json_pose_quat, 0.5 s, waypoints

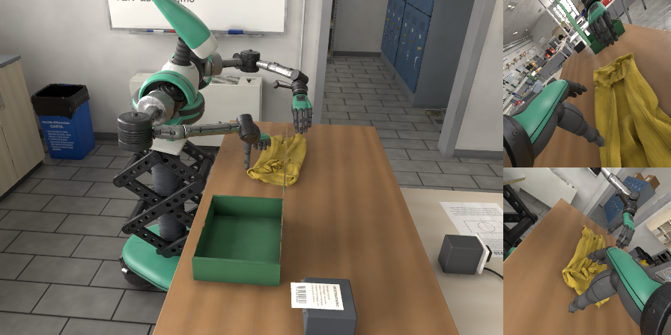R 373 -243 906, 2 17 -99, 20 97 17, 96, tips 19 -11 123, 21 106 124, 4 107 125, -13 107 122, -29 106 101. L 530 22 906, 3 -24 -97, -9 97 -24, 96, tips 15 12 123, 21 -105 124, 4 -107 125, -13 -107 122, -28 -105 102. Base. Camera 484 -1538 1597, -8 87 -49, 100 9 1
{"right": {"position": [0.373, -0.243, 0.906], "rotation": [0.002, 0.100, 0.991, 0.084], "gripper": 0.096, "thumb": [0.019, -0.011, 0.123], "index": [0.021, 0.106, 0.124], "middle": [0.004, 0.107, 0.125], "ring": [-0.013, 0.107, 0.122], "little": [-0.029, 0.106, 0.101]}, "left": {"position": [0.530, 0.022, 0.906], "rotation": [0.011, -0.045, 0.991, -0.122], "gripper": 0.096, "thumb": [0.015, 0.012, 0.123], "index": [0.021, -0.105, 0.124], "middle": [0.004, -0.107, 0.125], "ring": [-0.013, -0.107, 0.122], "little": [-0.028, -0.105, 0.102]}, "base": [0.000, 0.000, 0.000]}

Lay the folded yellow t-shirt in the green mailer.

{"right": {"position": [0.372, -0.241, 0.906], "gripper": 0.095, "thumb": [0.015, -0.007, 0.124], "index": [0.021, 0.102, 0.125], "middle": [0.004, 0.105, 0.125], "ring": [-0.013, 0.104, 0.122], "little": [-0.028, 0.102, 0.103]}, "left": {"position": [0.530, 0.007, 0.906], "rotation": [0.011, -0.036, 0.992, -0.118], "thumb": [0.015, 0.009, 0.124], "index": [0.021, -0.103, 0.126], "middle": [0.004, -0.104, 0.125], "ring": [-0.013, -0.104, 0.122], "little": [-0.028, -0.103, 0.103]}}
